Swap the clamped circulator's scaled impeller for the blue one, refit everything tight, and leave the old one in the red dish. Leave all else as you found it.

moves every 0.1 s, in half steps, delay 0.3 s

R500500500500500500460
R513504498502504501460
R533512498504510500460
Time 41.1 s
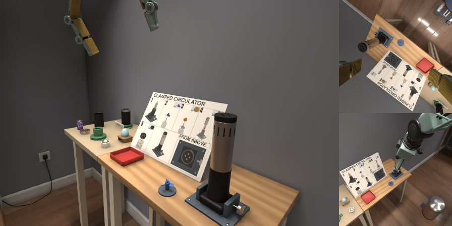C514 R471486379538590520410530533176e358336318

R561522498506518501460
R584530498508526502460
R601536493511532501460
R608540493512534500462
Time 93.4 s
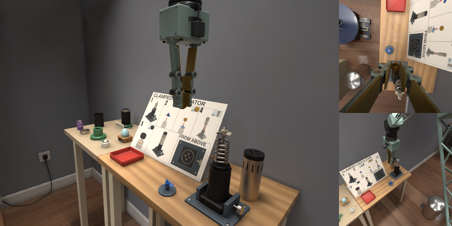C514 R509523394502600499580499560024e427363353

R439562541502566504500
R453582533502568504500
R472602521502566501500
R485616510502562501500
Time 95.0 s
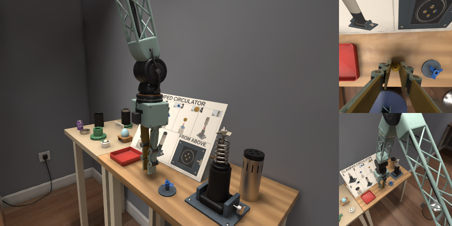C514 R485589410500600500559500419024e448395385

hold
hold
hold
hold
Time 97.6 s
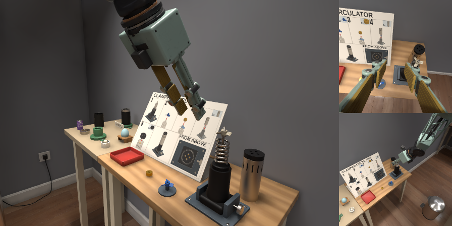C514 R517527376544580541568500426054e422356331

R544518495
R524512507
hold
hold
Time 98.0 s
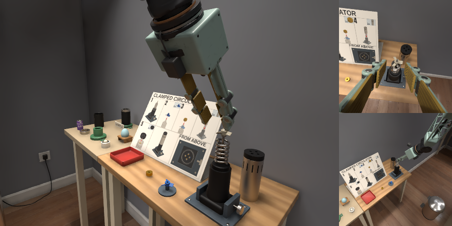C514 R532530366543579544570501429054e433361322

R499498502498500499500
hold
hold
R505512507
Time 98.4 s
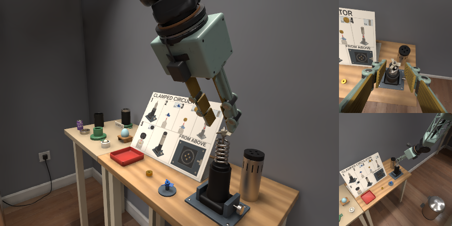C514 R534531367544579543569500428054e436363323

R513526514
R518534517
R516528516
R514522512
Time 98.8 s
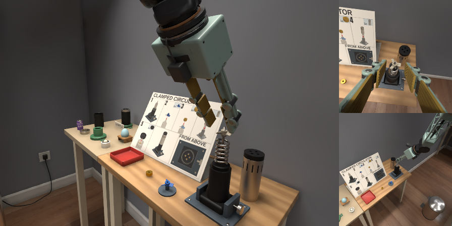C514 R534532368544579543569500428054e436363323

R511516509
R505508503
hold
hold
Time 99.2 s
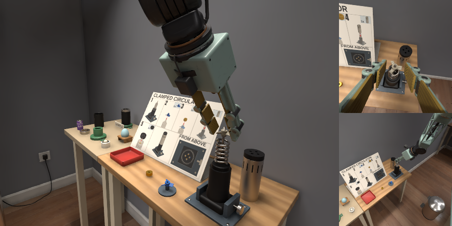C514 R538538371544579542570500428054e442368326

R500500500500500500460
R500500500500500500460
R500500500500500500460
R500500500500500500460
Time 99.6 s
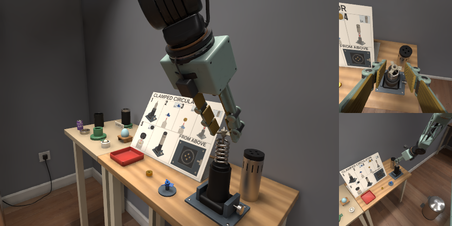C514 R538539371544579543570500428054e443369326

hold
hold
hold
hold
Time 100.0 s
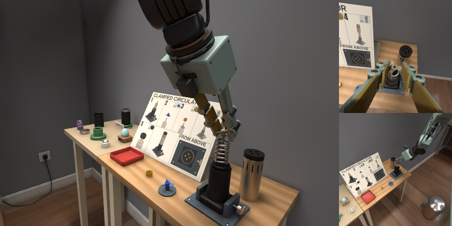C514 R538539371544579543570500428035e443369326

R500484500
R500468500
R500452500
R497450505501498503500
R478450518503500502500
R459454536508502502500
R431476560512504502500
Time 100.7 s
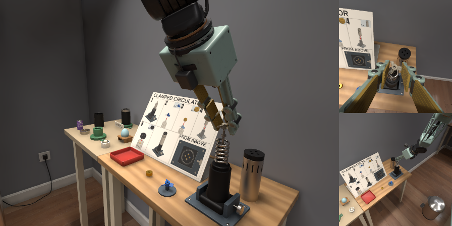C514 R538533371545578543569500428034e439366326

R415502576514506503500
R407518583514504503500
R405518582512502502500
R405516582509502500500
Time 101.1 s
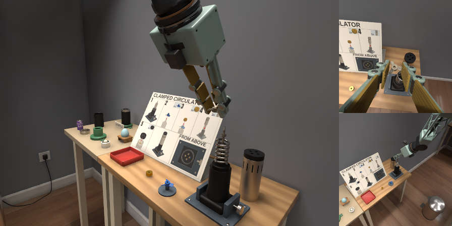C514 R530524378544577546568504427034e430360328

R407516583
R407520583500500500500
R405522582497498501500
R406532580494496499500
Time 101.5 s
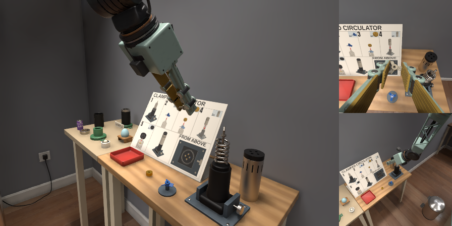C514 R511528395546574549565510424034e424358338

R410542577493494500500
R414554573492492502500
R418564571490492501500
R424576565490490501500
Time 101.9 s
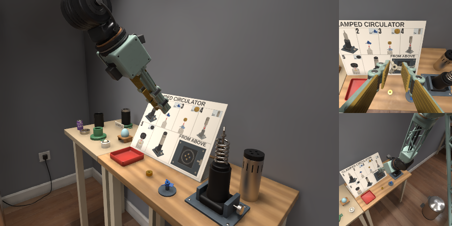C514 R491532412548574547564507424034e417358353

R431588560491490504500
R441596551493490505500
R448602546493488505500
R457604540494490506500
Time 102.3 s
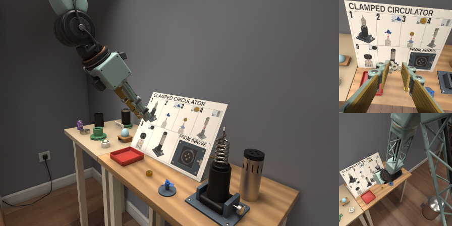C514 R474545427546577544568501427034e416365373

R462598531496490507500
R468578523497492505500
R480552514498494503500
R489524507
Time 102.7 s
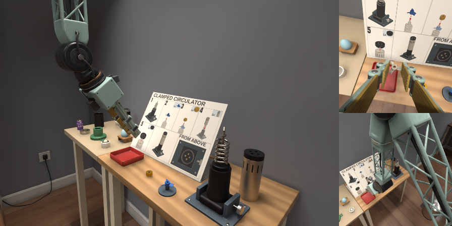C514 R463566437541581542573499431034e422380394

R496508502
R500500500
hold
hold
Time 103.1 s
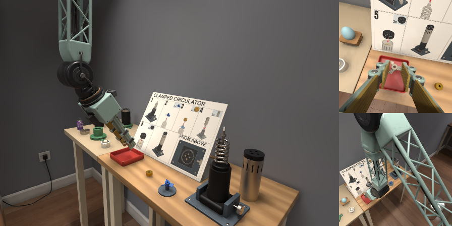C514 R458579441538583542575499434034e425390404

hold
R498516503495500504500
R494532506492498507500
R495542509492498507500
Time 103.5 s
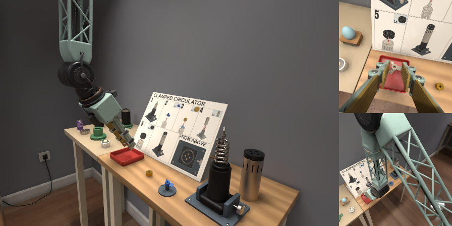C514 R458579441537583542575500434034e426390404

R495540504494500506500
R498534503
R498528499499500502517
R498514499
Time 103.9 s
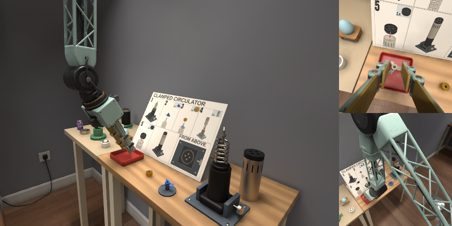C514 R458585442533586539576500435034e427393406

hold
R500500500
hold
hold
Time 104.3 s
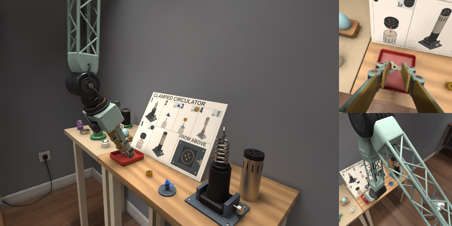C514 R457590442532587538576500435039e429398409

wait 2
R498480496
R495456493500500500503
R498428480501498498500
R507420467501496498500
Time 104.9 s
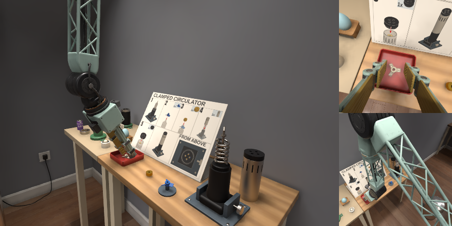C514 R457590442532587538576500435052e429398409

R529438441503494499500
R551470419503492499500
R563496409505492499500
R561502410505492499500
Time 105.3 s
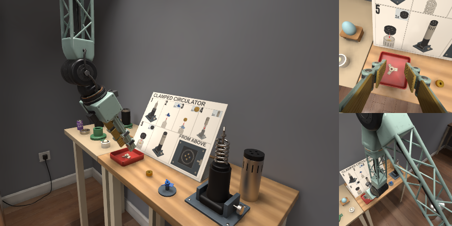C514 R457579439533586539576499436055e424386400

R561504413505494499500
R561504413505494499500
R560502412508494498500
R559502414506496497500
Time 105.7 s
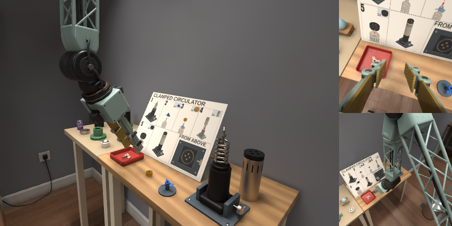C514 R467573423532585542580500440055e438384381

R559504414506496497500
R561504413505494496500
R562506411505492496500
R560512419503492495500
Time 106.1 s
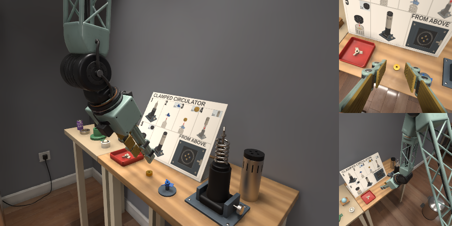C514 R481574402531582549583502444055e453386361

R553522436500494496500
R538530469499496497500
R521530496
R510518503
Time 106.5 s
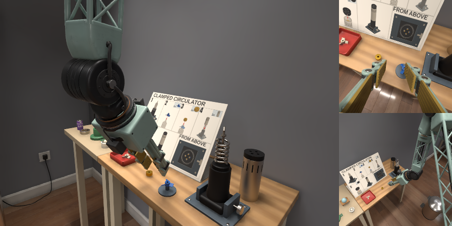C514 R493575384530579553586501449055e464390339

R502504501
hold
hold
R505514507
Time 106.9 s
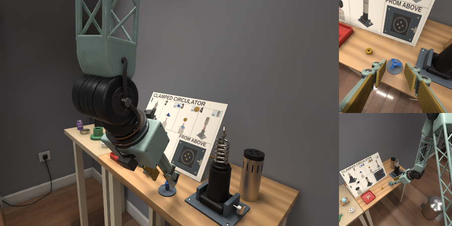C514 R499581380529579554587501451055e470396334

R509526517500498500500
R513534521
R511530520501498498500
R509524517
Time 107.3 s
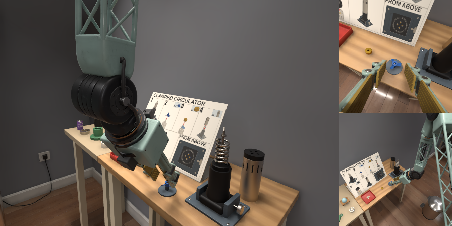C514 R499581381530579554587500451055e471396335

R506520513
R503510506498500499500
hold
hold
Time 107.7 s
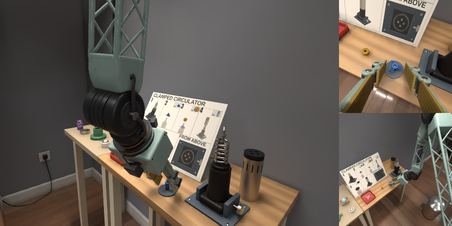C514 R501588385529579554588500452055e475403339

R501500498500500500460
R500500500500500500460
R500500500500500500460
R500500500500500500460
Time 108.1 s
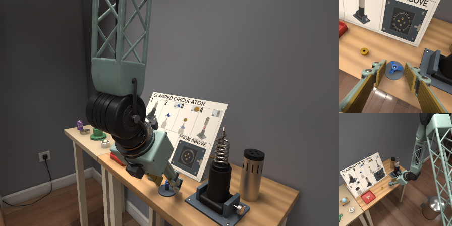C514 R502589386530579554588500452055e476404340

R500500500500500500490
R500500500500500500490
R500500500500500500490
hold
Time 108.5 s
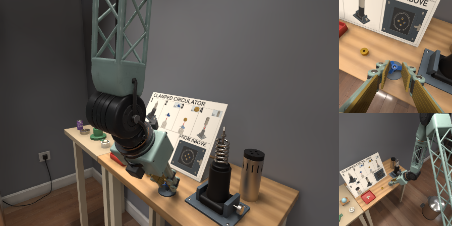C514 R502589386530579554588500452035e476404340

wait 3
R500486500
R500468500
R500446500500502500500
R503432499498506499500
R505412499497516498500
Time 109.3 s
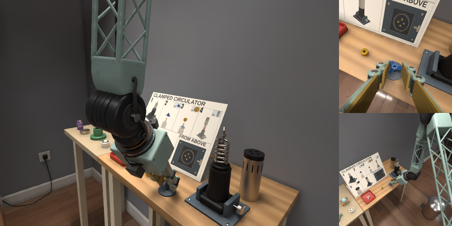C514 R502587386530579554588500452034e475403340

R506396497495526497500
R508386498493532496500
R511384497491536495500
R514382496494538494500
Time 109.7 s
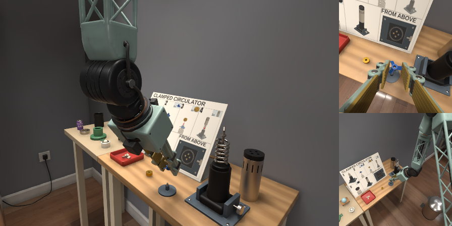C514 R502574385533579552585499447034e464390339

R512380495498540496500
R521380491501542498500
R532384488504544500500
R558406480506542501500
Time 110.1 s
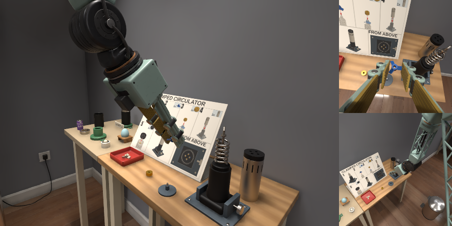C514 R505547384548579538567494426034e439368342

R581430470506536501500
R602464462504528500500
R610488457503520499500
R595516462501512498500
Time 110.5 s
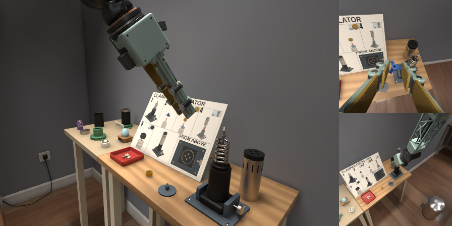C514 R513525381556579525543498410034e416354340

R570536473500508496500
R537542487
R516542493
R502528497499502497500
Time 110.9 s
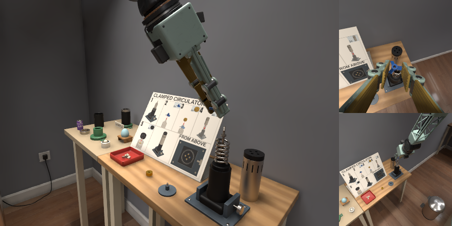C514 R533524373556580520532501405034e422357337

hold
hold
hold
R500502500
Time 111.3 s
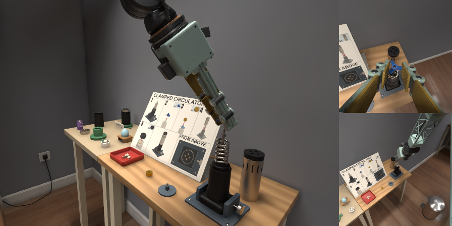C514 R537531372559578519530500405034e431362338

hold
R500502500
R502508501
R503510499
R503510499
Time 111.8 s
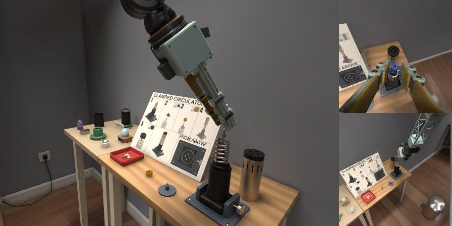C514 R536531372559579518530500405034e431362338

R502508501
R503506502
R503504502
R500504500
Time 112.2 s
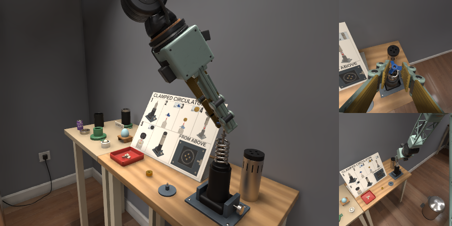C514 R537533372559579518530500405034e432363339

R500506500
R500508500
R500510500
R500510500
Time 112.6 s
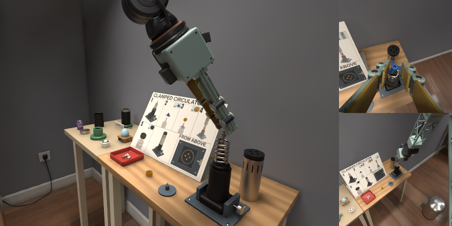C514 R537534372559579518530500405034e433364339

R500512500
R500512500
R502514501
R502512501
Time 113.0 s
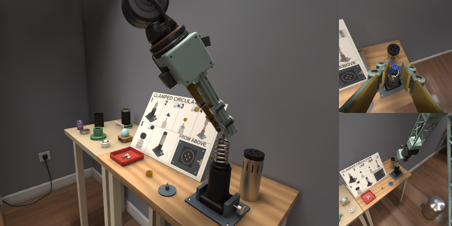C514 R537536372559579518530500405034e435365340

R500510500
hold
hold
hold
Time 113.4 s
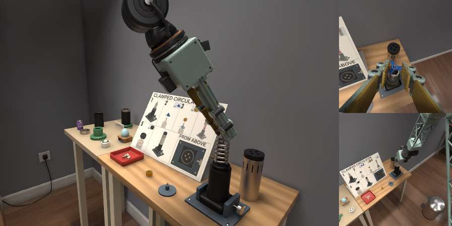C514 R537539372559579518530500405034e437366340

R502502501500500500517
R500502500500500500500
hold
hold
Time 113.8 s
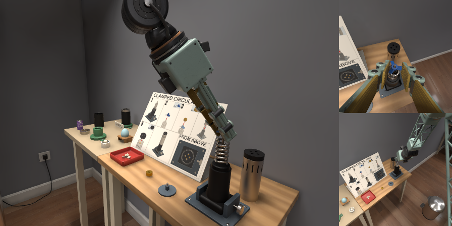C514 R537539372559579518530500405034e437367340

R502500501
hold
R497490498
R487470495
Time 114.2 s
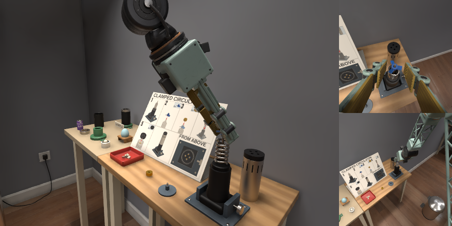C514 R537539372559579518530500405052e437367340

R476450493
R468440496
R454450513499496506492
R433470540495490513500
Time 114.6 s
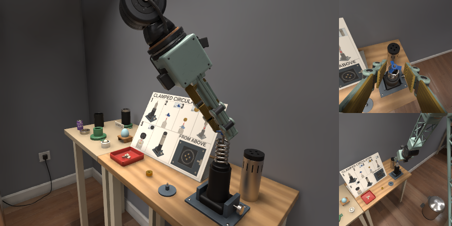C514 R536535371559578519530500405052e435365340

R420490563493486517500
R412504577494484519500
R410510580493484521500
R409516582492482523500
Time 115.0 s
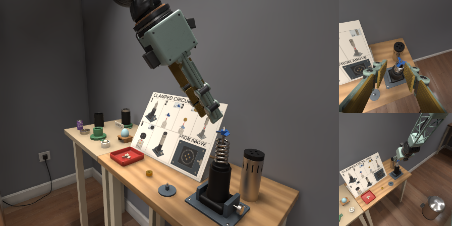C514 R524527376554582519534500406045e422357338

R410528585489482524500
R412546586489482524500
R419566578488484525500
R432584563486486524500
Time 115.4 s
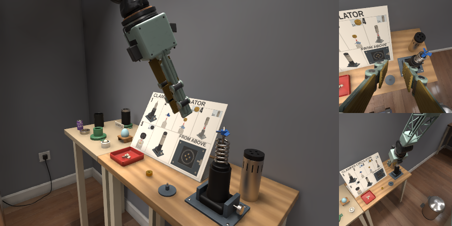C514 R507528390541589520544500410044e415354344

R450598547486488524500
R462610534489492524500
R474614522490494522500
R478616518491494520500
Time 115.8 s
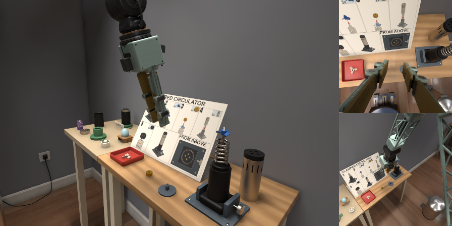C514 R492543404525596513553498415044e418359357

R482614515491496520500
R486608513490498517500
R491590508492498514500
R494566503495498509500
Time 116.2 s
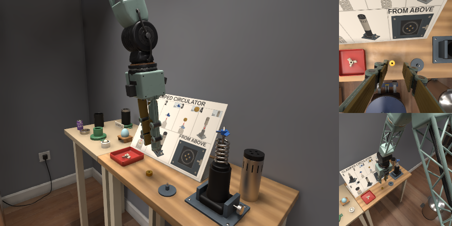C514 R487566409509599506557499418044e433375372

R498536499
R500514500500500500500
hold
R500498500
